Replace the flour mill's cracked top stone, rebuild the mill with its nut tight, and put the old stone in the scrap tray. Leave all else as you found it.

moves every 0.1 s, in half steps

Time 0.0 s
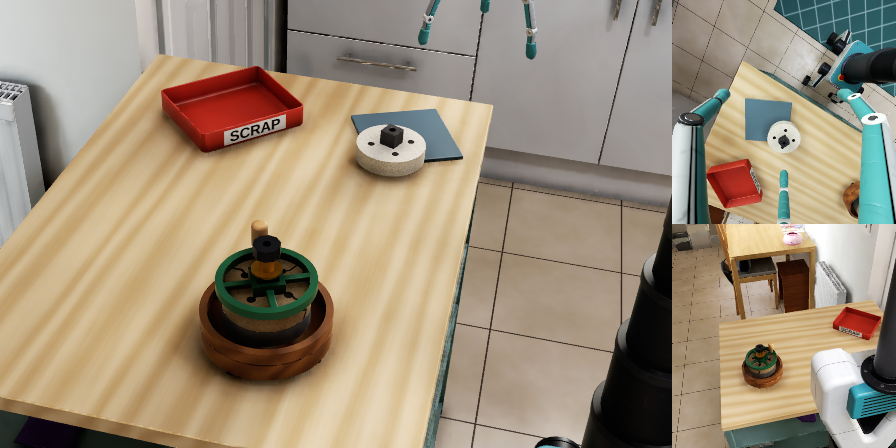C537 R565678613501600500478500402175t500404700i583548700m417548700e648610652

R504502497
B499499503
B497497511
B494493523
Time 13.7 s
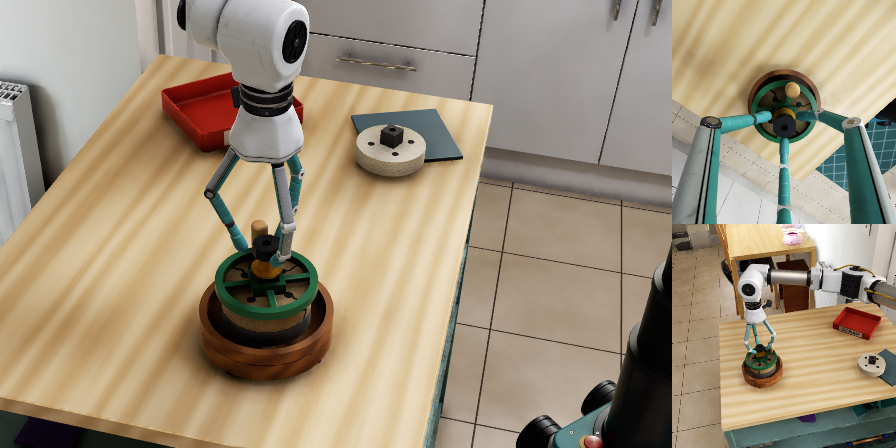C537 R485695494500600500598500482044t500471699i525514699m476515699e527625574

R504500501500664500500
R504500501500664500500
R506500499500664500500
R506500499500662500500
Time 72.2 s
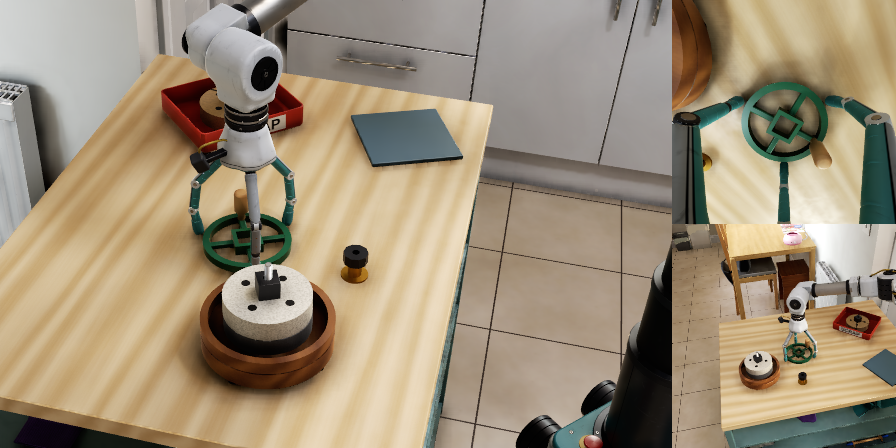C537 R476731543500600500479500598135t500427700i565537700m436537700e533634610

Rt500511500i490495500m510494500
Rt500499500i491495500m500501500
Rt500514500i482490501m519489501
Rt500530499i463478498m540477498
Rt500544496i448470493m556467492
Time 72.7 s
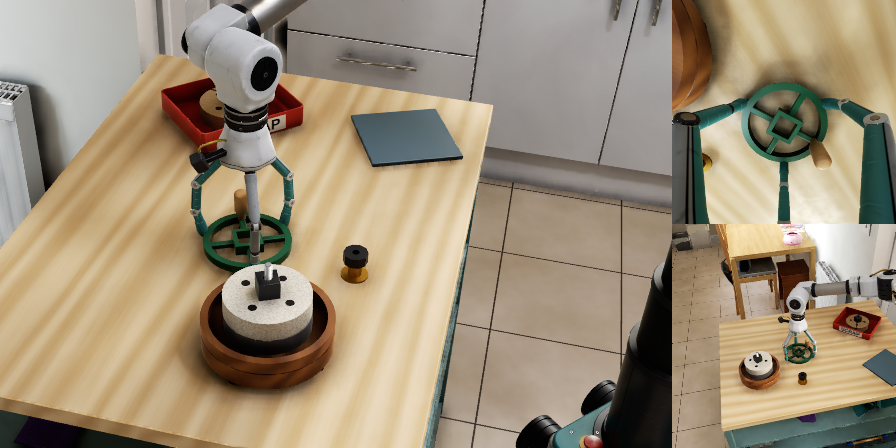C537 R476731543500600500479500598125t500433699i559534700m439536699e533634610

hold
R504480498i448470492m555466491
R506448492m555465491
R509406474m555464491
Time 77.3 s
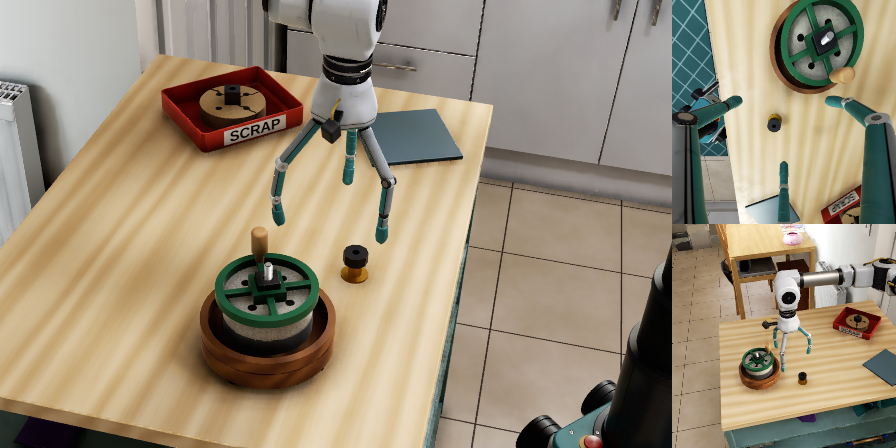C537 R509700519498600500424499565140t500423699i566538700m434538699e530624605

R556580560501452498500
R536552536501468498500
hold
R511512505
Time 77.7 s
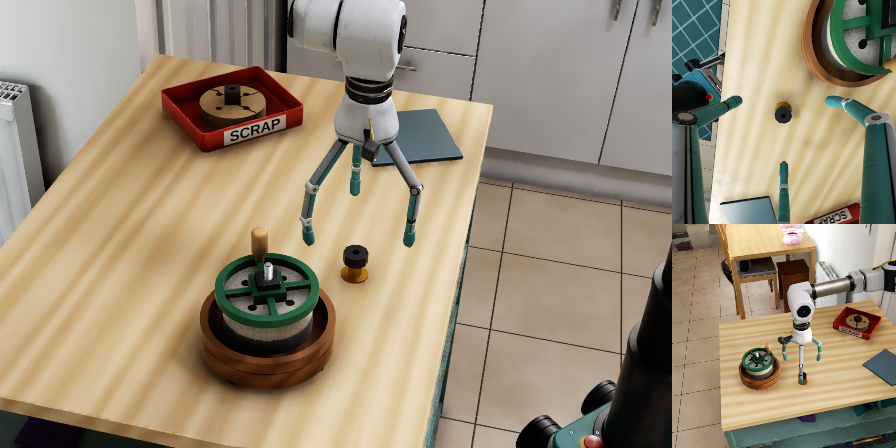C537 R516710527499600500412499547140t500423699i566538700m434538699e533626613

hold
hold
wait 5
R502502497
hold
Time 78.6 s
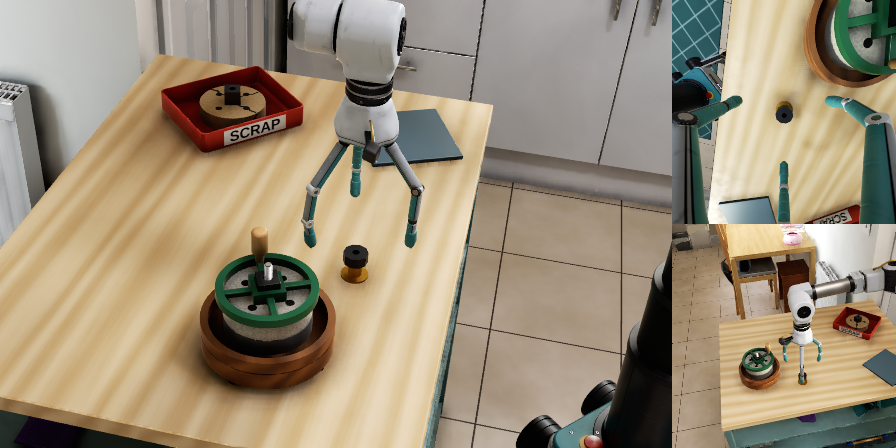C537 R516710527500600500412500547140t500423699i566538700m434538699e533626613

hold
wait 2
R504508501t500506500i496497500m505497500
R504518501t500512500i491495500m510494500
R504530501t500513500i490494500m511494500
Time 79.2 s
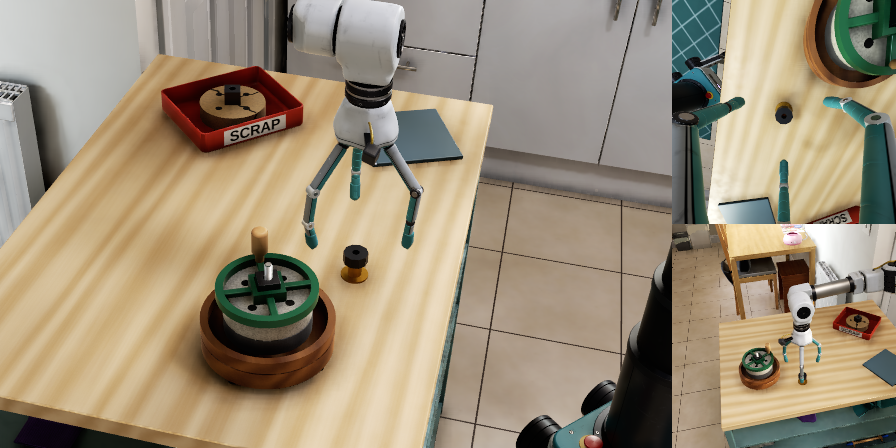C537 R516711527500600500412500547133t500427699i563537700m437536699e533626613

R504540501t500513500i490494500m511494500
R504548501t500513500i490494500m511494500
R504550498t500513500i490494500m511494500
R504548498t500512500i490494500m511494500
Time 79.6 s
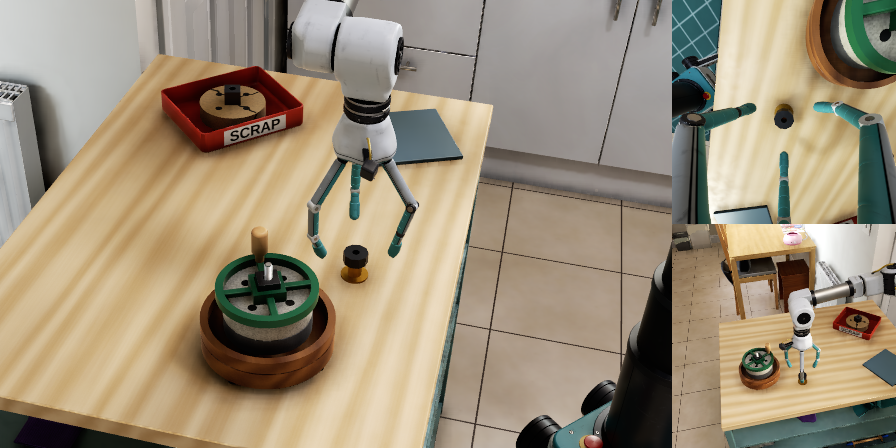C537 R516718527500600500412500547095t500448699i548528700m454527699e533629612

R504544498t500512500i490494500m511494500
R504536498t500512500i490494500m510494500
R504526498t500505500i490494500m504497500
Rt500504500i495498500m504497500
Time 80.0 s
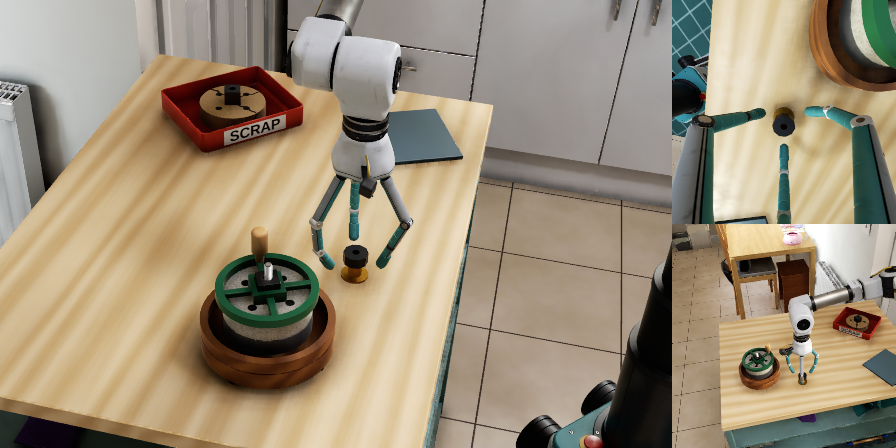C537 R516724527500600500412500547067t500462699i535520700m465520699e533631611

Rt500501500i499500500m501499500
Rt500508499i492495498m510494499
R504502501t500501500i498498500m502499500
Rt500505499i493496499m507496499
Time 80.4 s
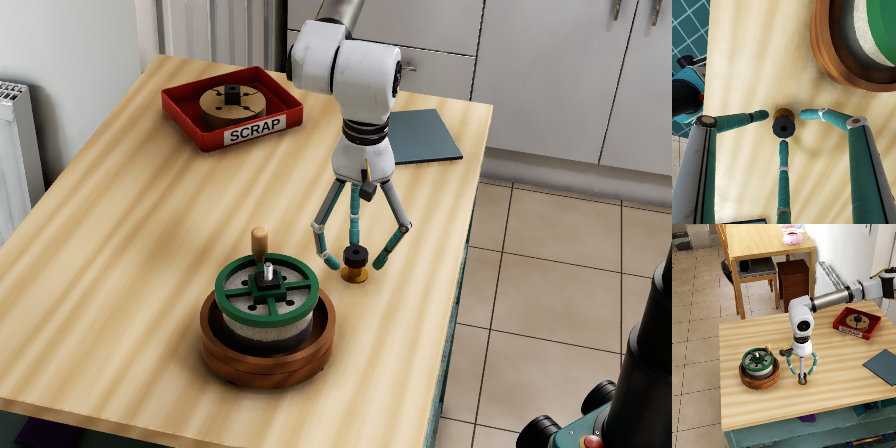C537 R516725527500600500412500547054t500467699i529517699m471516699e533632611

Rt500497501i503502501m497502501
hold
R504500498
Rt500506500i494496500m506497500
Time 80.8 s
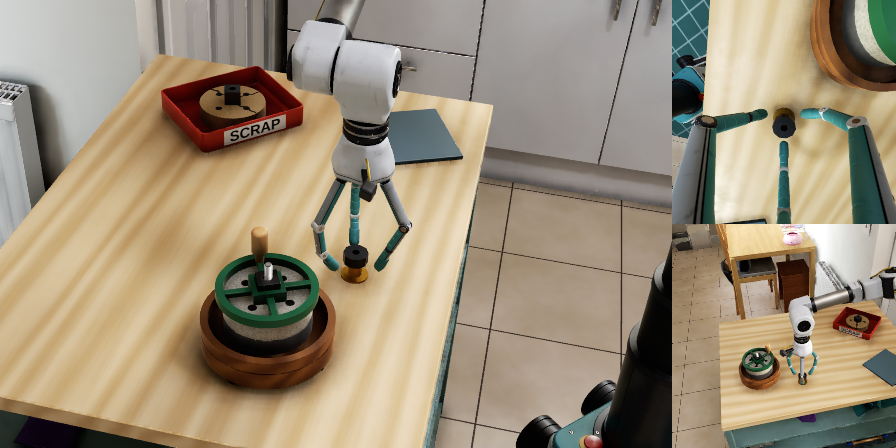C537 R516725527500600500412500547059t500464700i531518700m469518700e534632612

Rt500512500i489494500m511494500
Rt500513500i489494500m511494500
Rt500511500i490494500m510494500
Rt500505498i493496498m507496498
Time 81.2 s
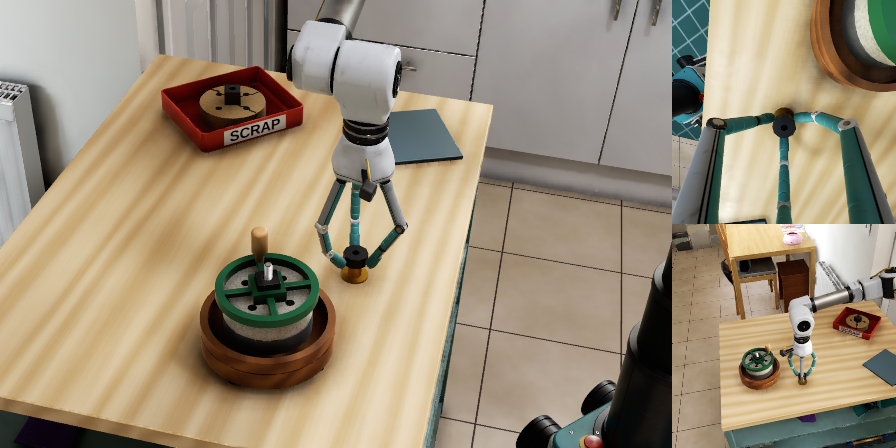C537 R516725527500600500412500547033t500478700i520511700m480512700e534632611

Rt500511496i486492495m515491494
Rt500517493i478487490m523486490
Rt500514496i483490493m518489493
R504482498500496500500i483490494
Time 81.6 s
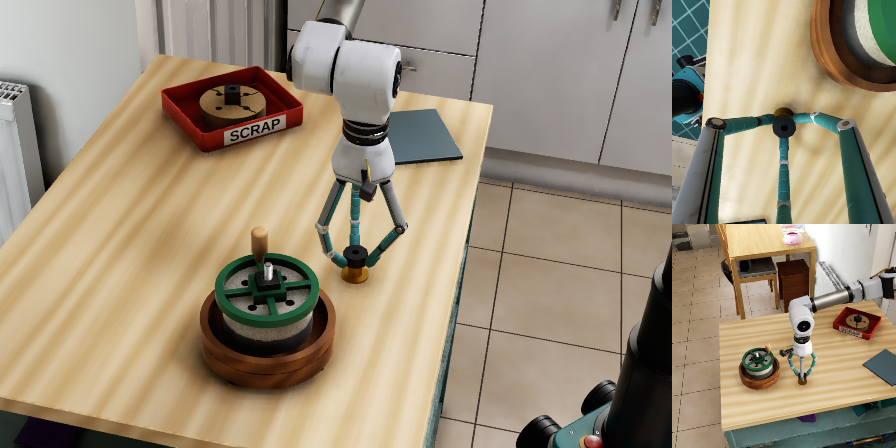C537 R516725527500600500412500547030t500479698i518511699m481511699e534632611

R502452497500490500500
R493414485500476500500
R481378469500460500500
R464358447500442500500t500514496i482489493m520489493
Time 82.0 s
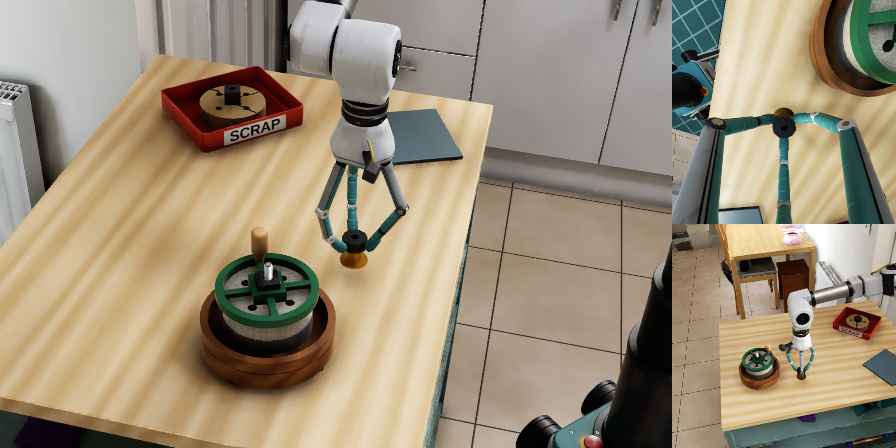C537 R514715526500600500407500538030t500479698i518511699m481511699e533628611

R448354428500428500500t500516495i479488492m522488491
R434362410502418501500t500518494i477486491m525486490
R423376398502412501500t500519494i476486490m526485489
R413400385502412501500
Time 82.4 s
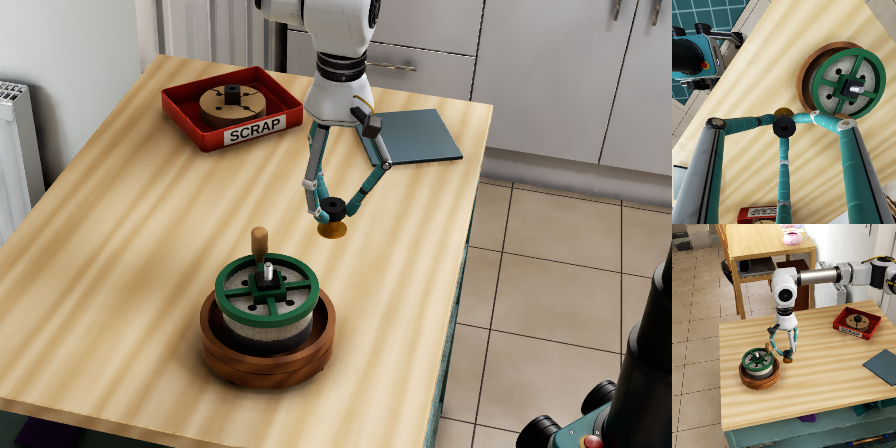C537 R504693514500600500400500499029t500480698i518511699m482511699e528621599

R405428375500414500500i475486490
R410464381500420500500
R425500399499430502500
R449518431500446503500
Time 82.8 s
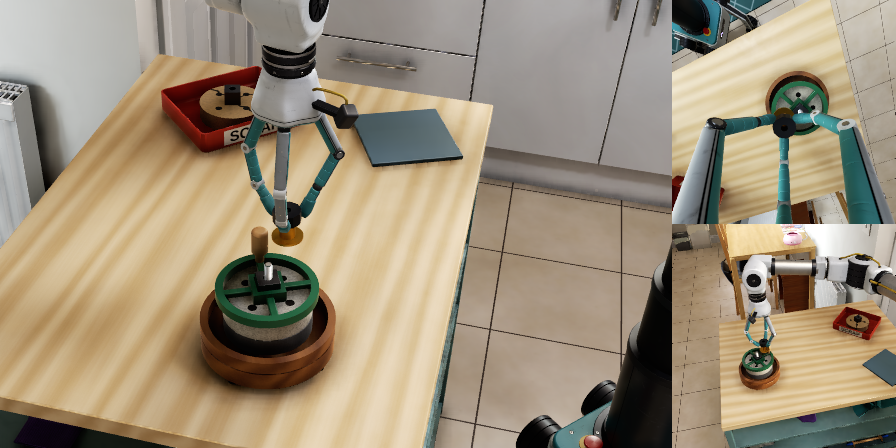C537 R490685496501600500410501457029t500480698i518511699m482511699e526616577

R472520463500466503500
R489512485
hold
hold
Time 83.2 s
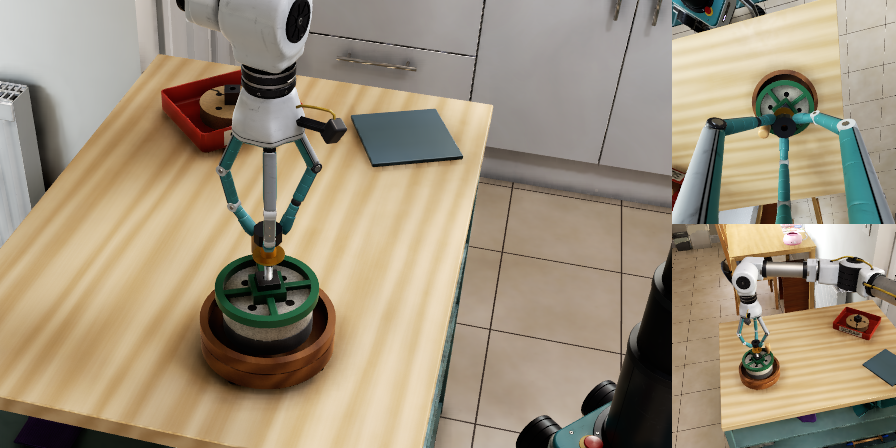C537 R486688491500600501417500444029t500480698i518511699m482511699e526616571

R504500498499500502500
hold
R504508498
R503522500
R503536500
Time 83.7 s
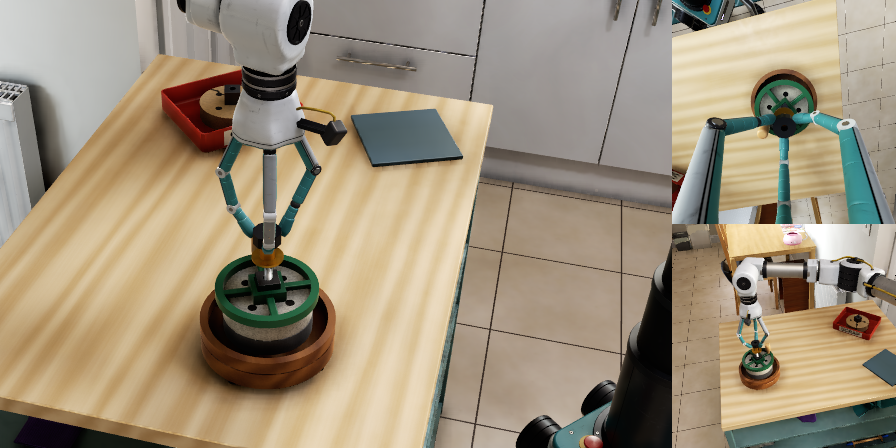C537 R486689491500600500417500444029t500480698i518511699m482511699e526617571

R503546500
R504540498
hold
R503514500
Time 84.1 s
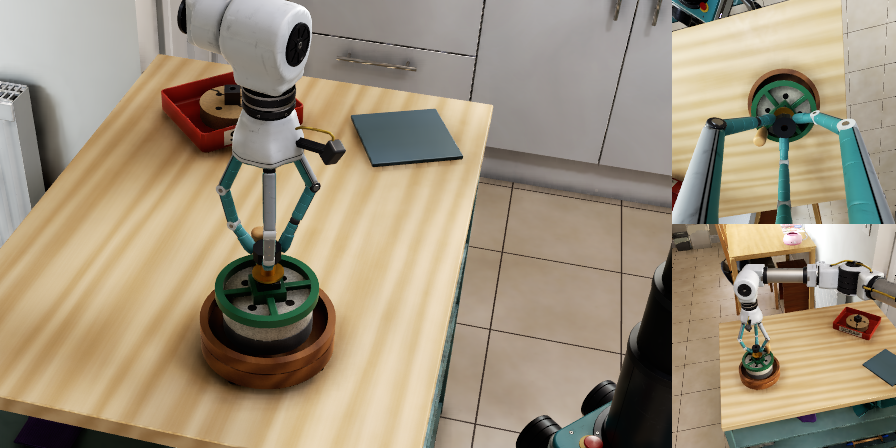C537 R486695491500600500417500444029t500479698i518510699m482510699e526620571

hold
hold
R503506500500548500500
R504506498500594500500
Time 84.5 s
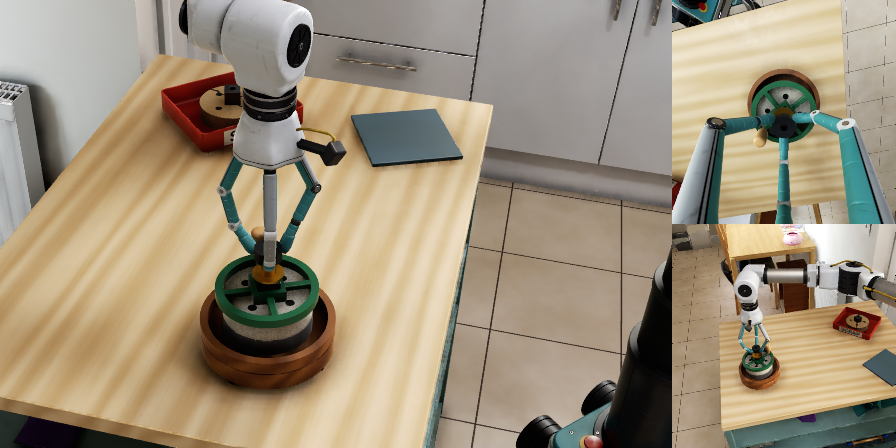C537 R486695491500600500415500447029t500479698i519510699m482511699e527620571

R504506498500636500500
R504504498500654500500
R504504498500660500500
R504504498500662500500
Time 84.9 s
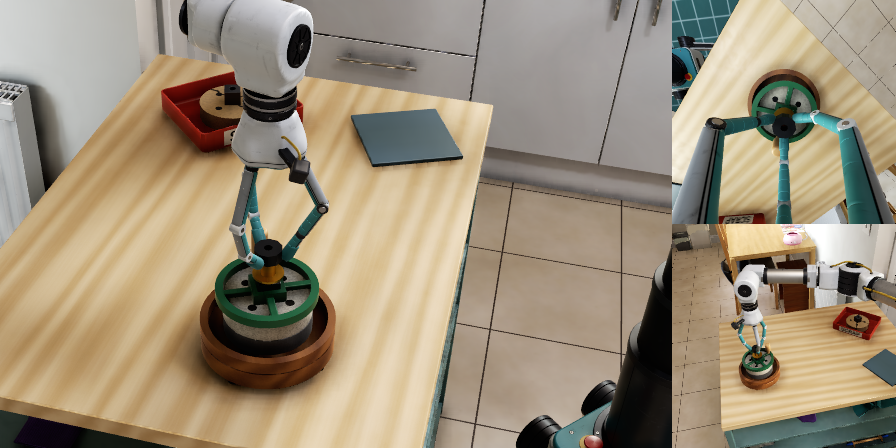C537 R486695491500600500402500517029t500479698i518510699m482511699e527621571

R502504497500662500500
R502504497500664500500
R502504497499664502500
R501504498499664502500
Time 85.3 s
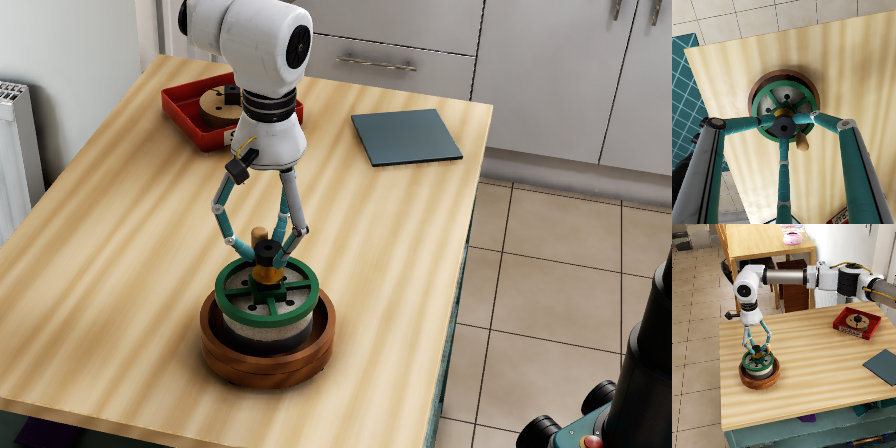C537 R486695490500600500448500586029t500480698i518511699m481511699e527621570

R501504498499664502500
R501504498500664500500
R501504498500662500500
R501504498500662500500
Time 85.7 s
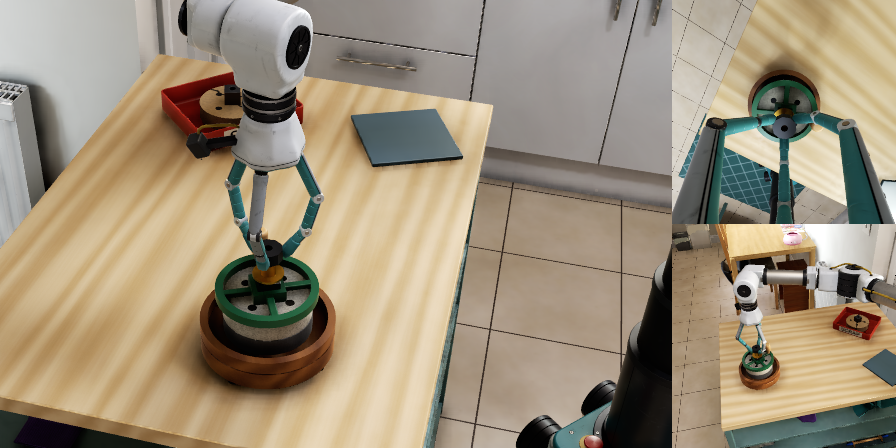C537 R486695490500600500531500595029t500480698i518511699m481511699e527622570

R503502500499662502500t500517495i475485490m525483490
R502502501499664502500
R502502501499664502500
R503502500499664502500
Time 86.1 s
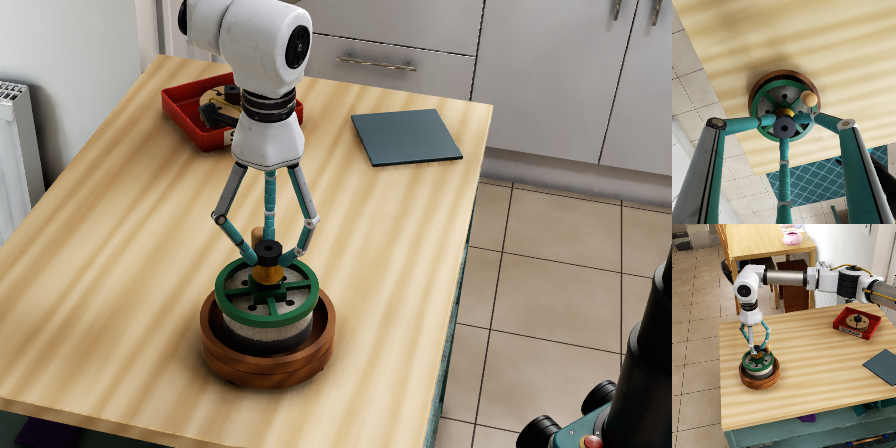C537 R486695490500600500587500549029t500480698i518511699m482511699e527623570

R503502500499664502500
R503502500500664500500
R503502500500664500500
R503502500500664500500
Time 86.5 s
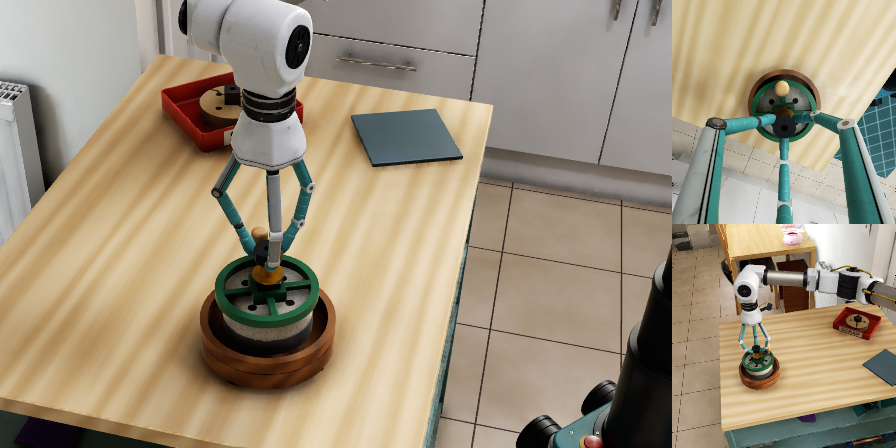C537 R486695491500600500590500457029t500480698i518510699m482511699e527625570

R503502500499662502500
R503502500499662502500
R503502500499664502500
R504502501500656500500
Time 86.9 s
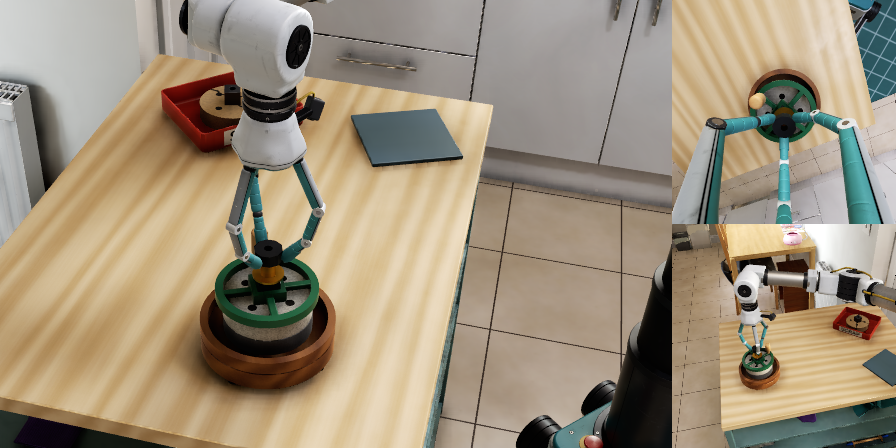C537 R486695491500600500527500404029t500479699i519510699m482511699e527626570

R504502501500616500500
R503502500500570500500
hold
Ri474487490
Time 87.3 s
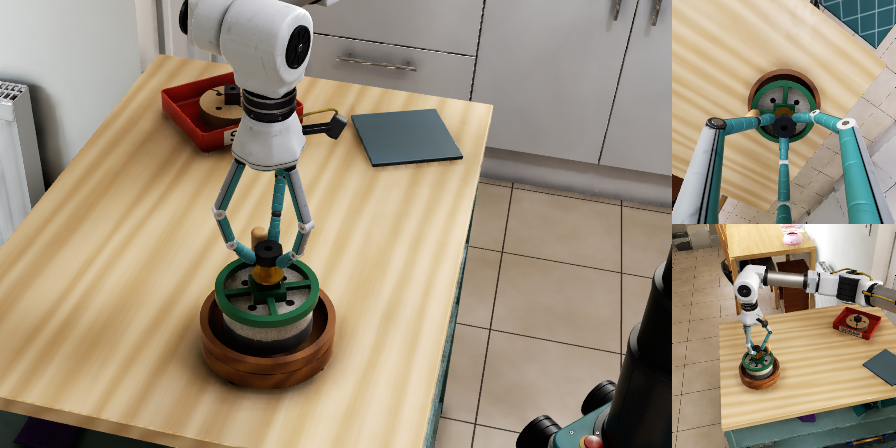C537 R486695491500600500477500403029t500479699i519510699m482510699e528627570

hold
hold
R503502500500496500500t500514496i480490493m518488493
R503502500500492500500t500505499i493497498m506496498
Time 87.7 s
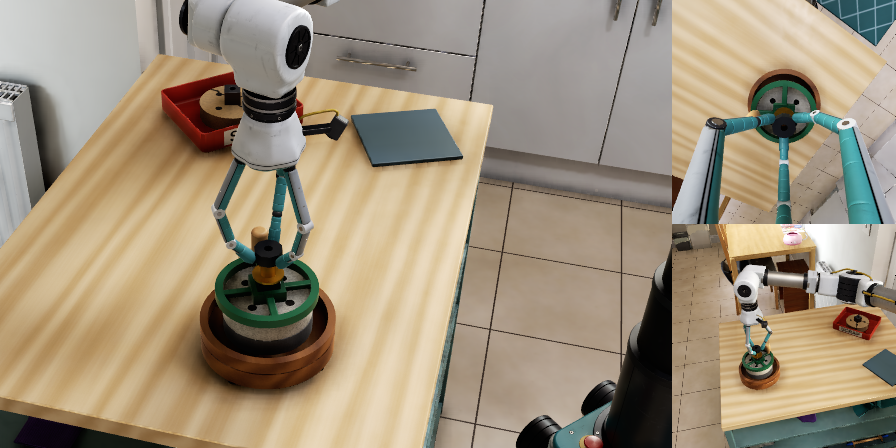C537 R486695491500600500477500403029t500479699i519510699m482510699e528627570

R503502500500488500500t500499500i501500500m499500500
R503502500500476500500t500499500i501500500m499501500
R503502500500440500500t500498500i501500500m499501500
R503500500500398500500t500498500i501501500m498501500
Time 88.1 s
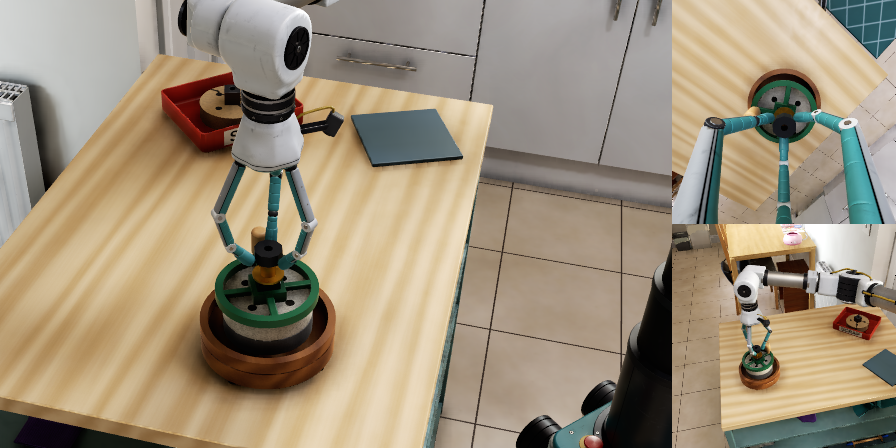C537 R486695491500600500494500400034t500476699i521512699m480511699e528627570

R504498501500364500500t500496500i504502500m496503500
R504498501500346500500t500496500i505502500m496503500
R503498500502340501500
R504500498502338501500i501501500
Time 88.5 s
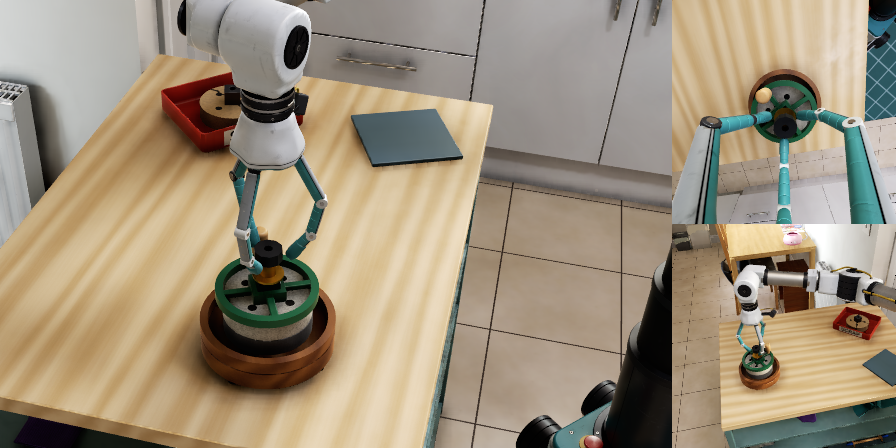C537 R485695491500600500567500426044t500472699i526514699m476514699e527626570

R504498498500336500500t500499500m499500500
R504498498500336500500
R504498498500336500500
R504498498500336500500
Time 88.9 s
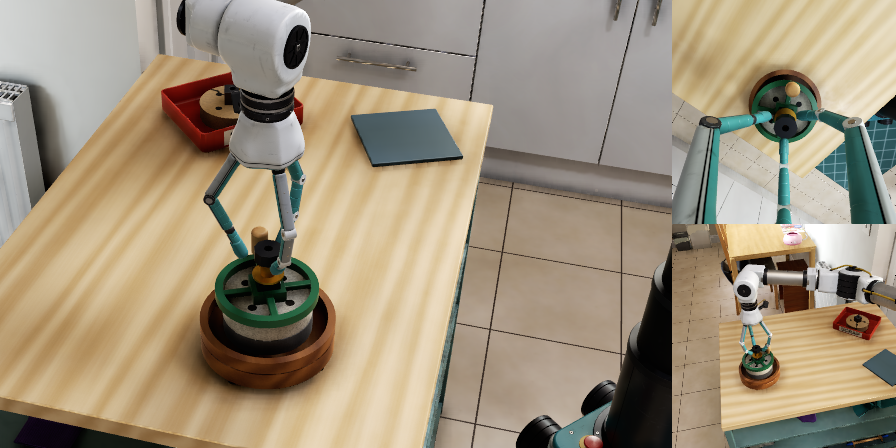C537 R485695490500600500600500492045t500471699i525514699m475514699e527624570

R506500499500338500500
R506500499500338500500
R506500499500338500500
R506498499500336500500
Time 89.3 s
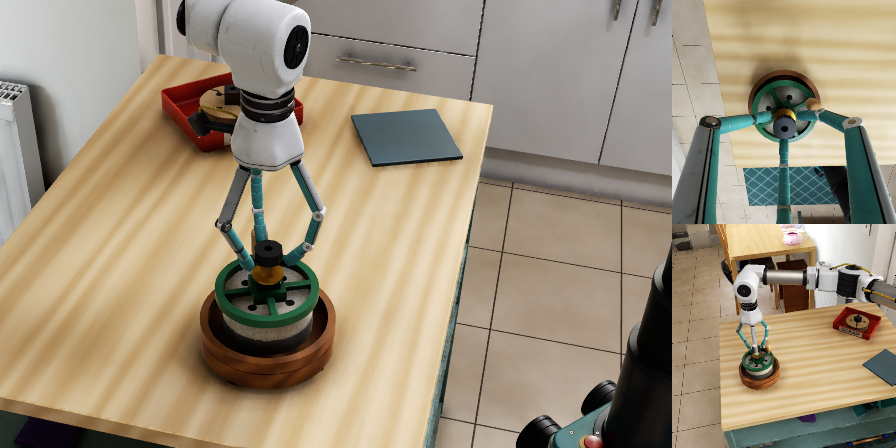C537 R485695490500600500563500578045t500471699i525514699m475514699e527623570

R507498497500336500500
R507498497500336500500
R506500499500336500500
R504500501500336500500
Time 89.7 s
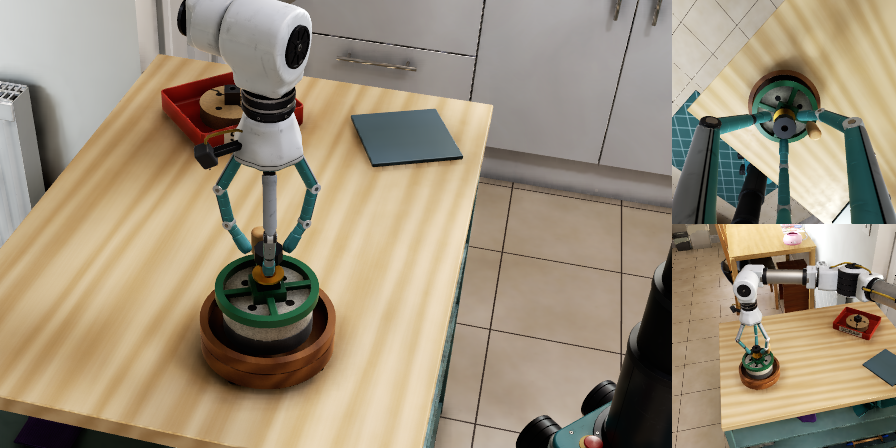C537 R486695490500600500481500598045t500471699i525514699m475514699e527621570

R504500501500336500500
R504498501500338500500
R507498500500338500500
R506498502500338500500
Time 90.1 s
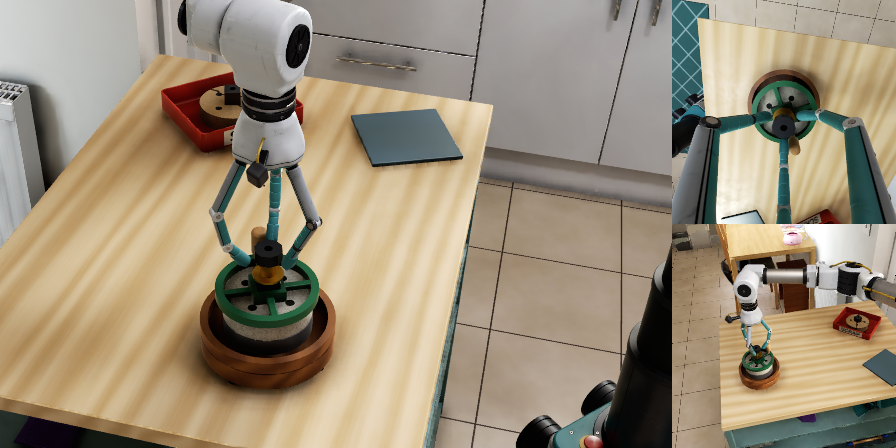C537 R486695490500600500413500550045t500471699i525514699m475514699e527620571

R504500501500336500500
R504500501500336500500
R504500501500336500500
R504500501500344500500
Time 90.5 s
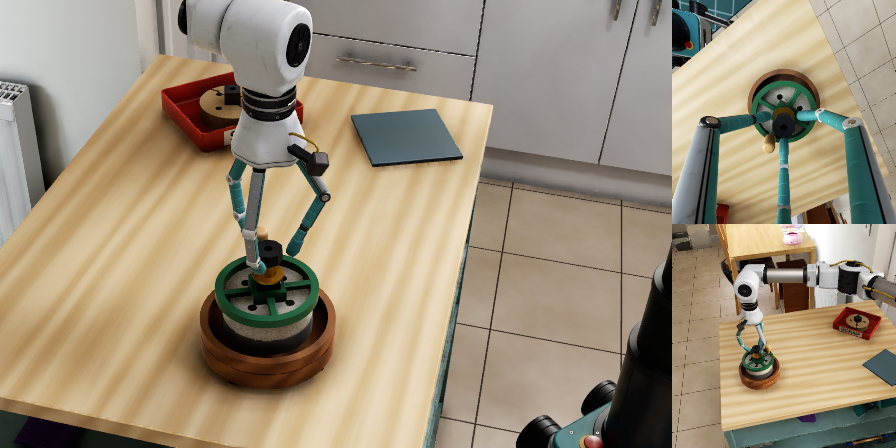C537 R486695491500600500403500477045t500471699i525514699m475514699e526619571

R504500501500384500500
hold
R504500498502470501500
hold
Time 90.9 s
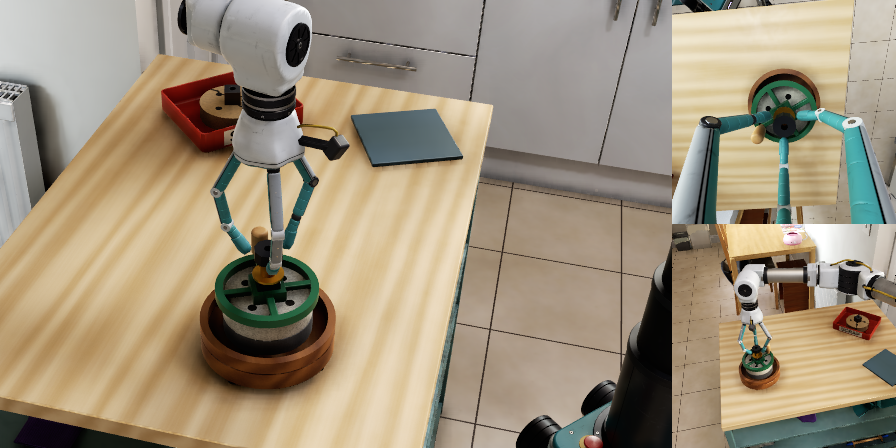C537 R486695491500600500426500433045t500471699i525514699m475514699e526619571

hold
hold
R504498501500504500500t500502500i498499500m502499500
R504498501500508500500t500507500i493496500m507496500
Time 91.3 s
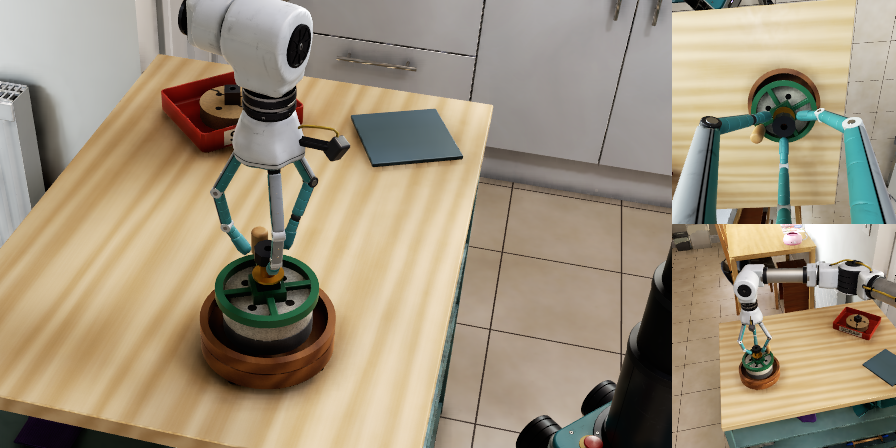C537 R486695491500600500426500433042t500473699i524514699m476514699e526619571

R506500499500514500500t500511500i490495500m510495500
R506500499500524500500t500502499i496498499m504498499
R506500499500560500500t500507497i488493496m510494496
R506500499500602500500t500515495i479488492m519488492
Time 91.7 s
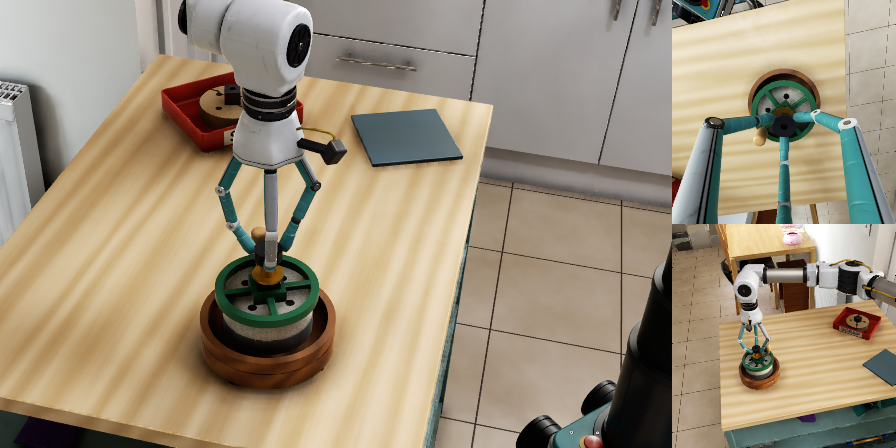C537 R486695491500600500415500447032t500478698i520511699m482511699e526619571

R506500499499636502500t500513497i483491494m515490495
R506500499499654502500t500512497m515490495
R504500498499660502500t500511497
R504500498498662499500
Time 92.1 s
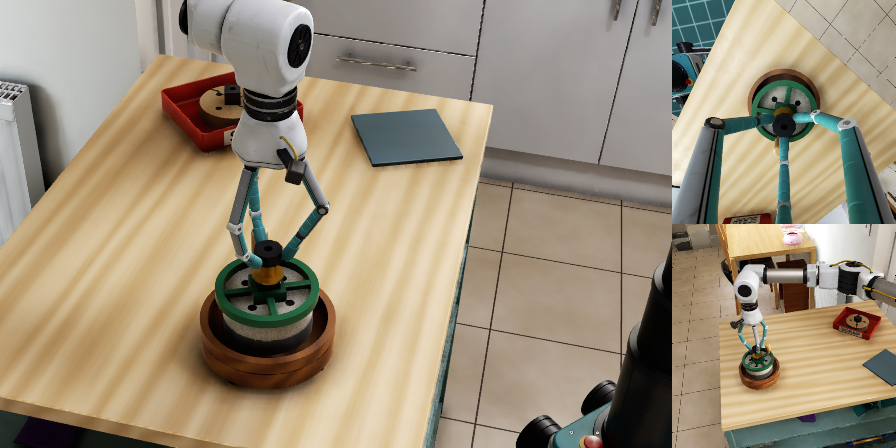C537 R486695491500600500403499523031t500478698i519511699m482511699e526620571

R504500498498664499500
R504500498499664502500
R502500497499664502500
R502500497500664500500
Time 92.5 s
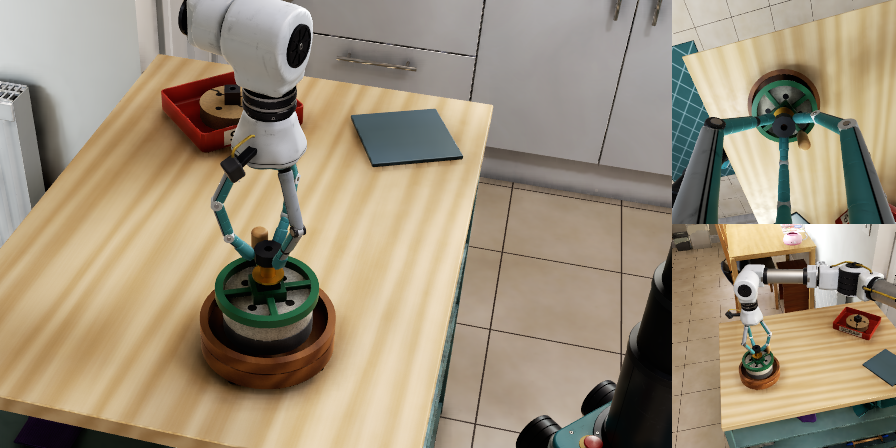C537 R486695491500600500445500584031t500478698i519511699m481511699e527621571

R502500497500664500500t500512497i483491494m517489494
R501500498500664500500t500514496i481489493m520488492
R501500498500664500500t500516495i479487492m523486491
R503500500499664502500t500517495i477485491m524485490
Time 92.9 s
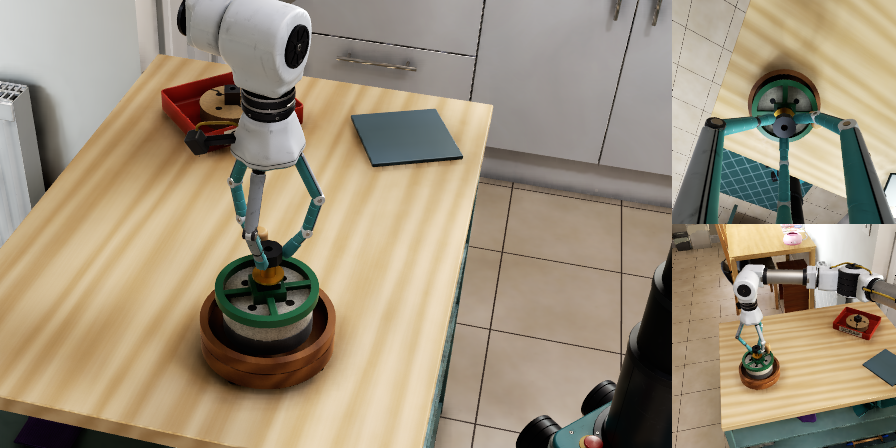C537 R486695490500600500538500592030t500479698i518512699m481511699e527622570

R503500500499664502500t500516495
R503500500499662502500
R502500501500662500500
R502500501500664500500
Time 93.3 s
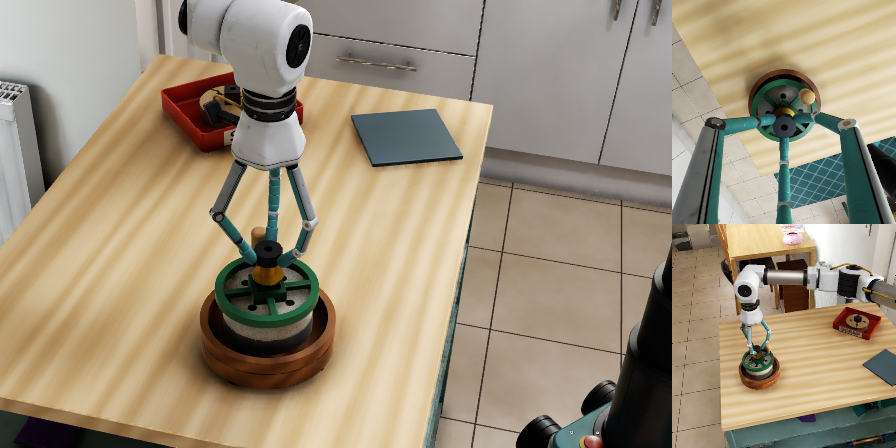C537 R486695490500600500595500532030t500479698i519511699m482511699e527623571

R502500501500664500500
R502500501500664500500
R502500501500664500500
R504500501500664500500
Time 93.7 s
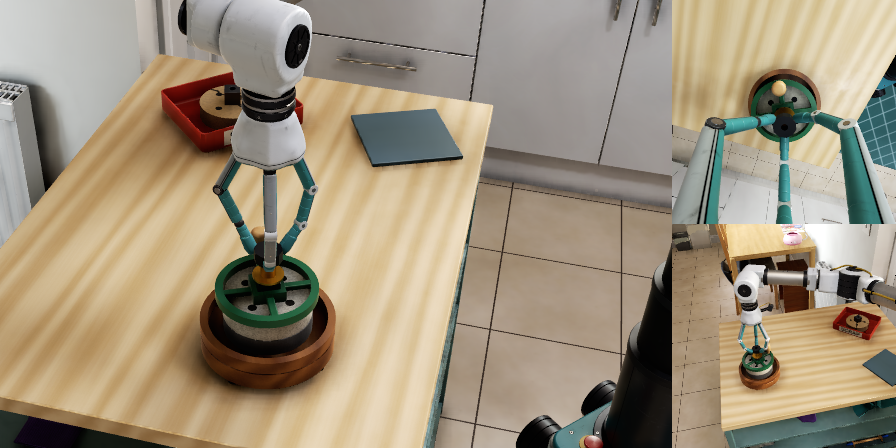C537 R486695490500600500586500448030t500479698i519511699m482511698e527624571

R504500501500664500500
R504500501500664500500
R504500501500664500500t500513496i480489492m519487492
R504500501500656500500t500511497i482490494m516489494
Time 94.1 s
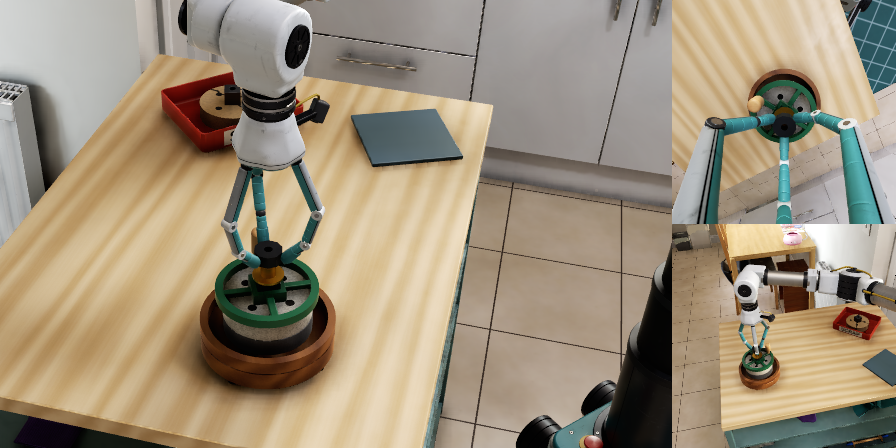C537 R486695491500600500516500401030t500479698i519511699m482511698e527625571

R504500501500616500500t500510497i483491494m515489494
hold
hold
hold
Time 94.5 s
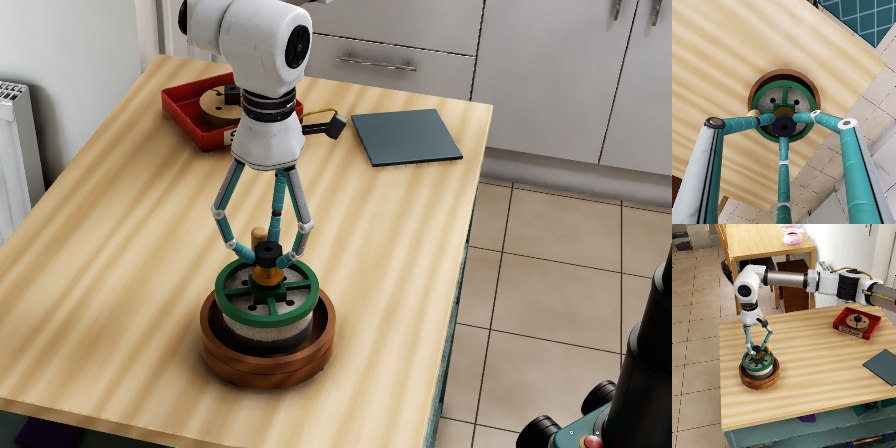C537 R486695491500600500477500403030t500479698i519511699m482511698e527626571

hold
hold
R504498501500498500500t500508498i488493496m511492496
R504498501500492500500t500503499i496498499m504497499
R504498501500488500500t500499500i501500500m499500500
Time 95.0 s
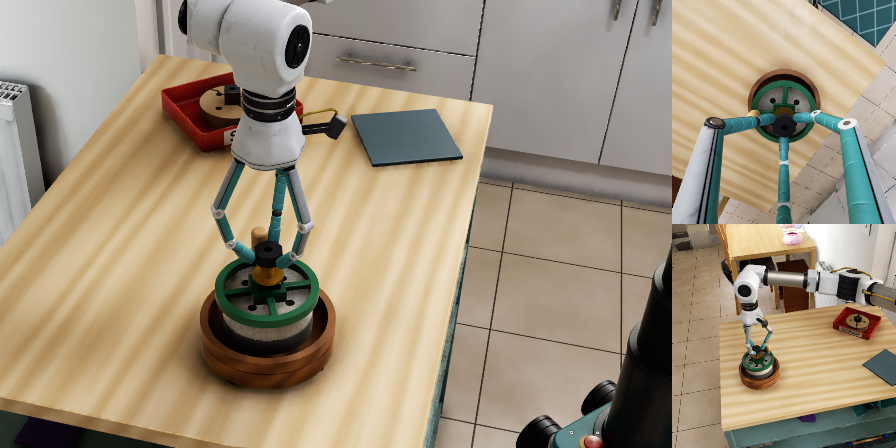C537 R486695491500600500478500403031t500478698i520511699m481511699e527626571

R504500501500476500500t500499500i501500500m499501500
R504500501502440501500t500498500i501500500m499501500
R503500500502398501500t500497500i502501500m498501500
R504500498500364500500i502501500
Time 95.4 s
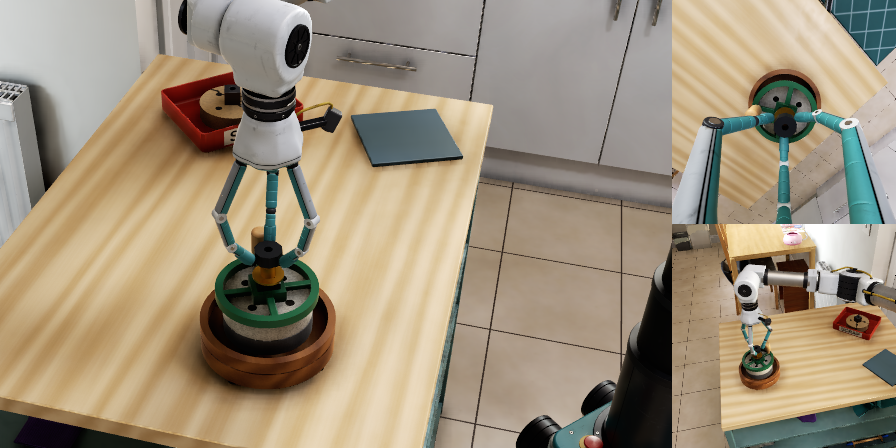C537 R486695491500600500503500400036t500476698i522513699m479512699e527626571

R504500498500346500500t500499500
R504500498500340500500i501500500m498501500
R504500498500338500500t500498501i502501500
R504498498500338500500m498501500
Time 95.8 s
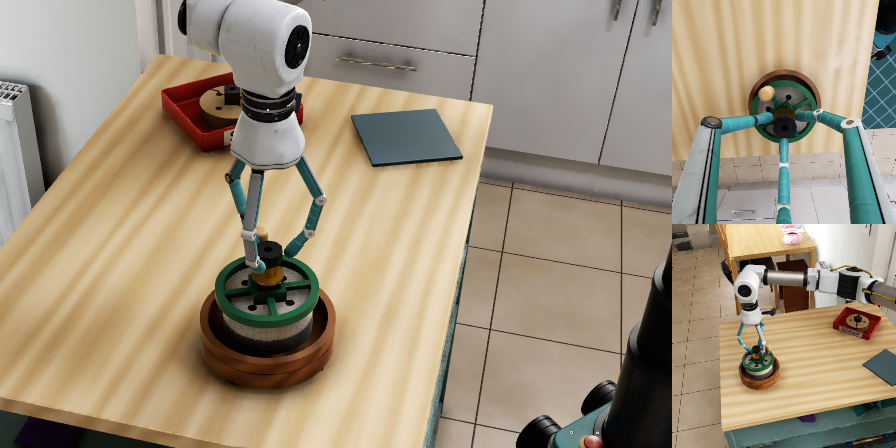C537 R486695491500600500575500434040t500474698i524514699m477513699e527624571

R504498498500338500500t500498501
R504500498500336500500t500498500
R504500498500336500500t500499500
R504500498500336500500
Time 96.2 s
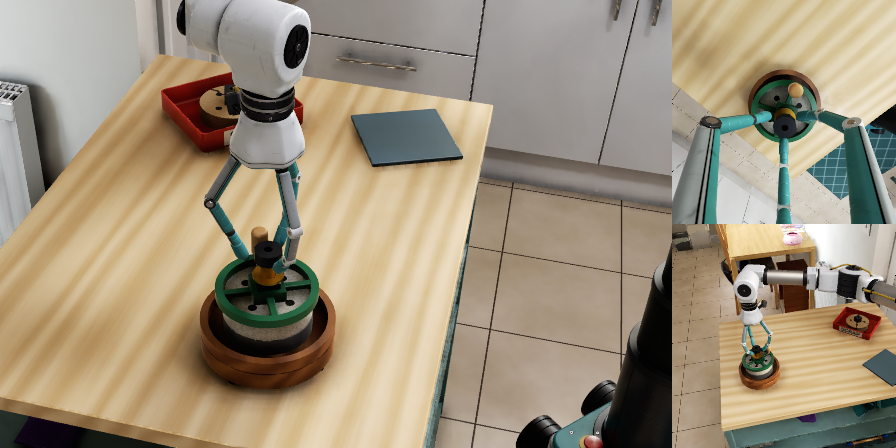C537 R485695491500600500599500514044t500471699i525514699m476514699e527623570

R507500497500336500500
R506500499500338500500
R506498499499338502500
R506500499499338502500
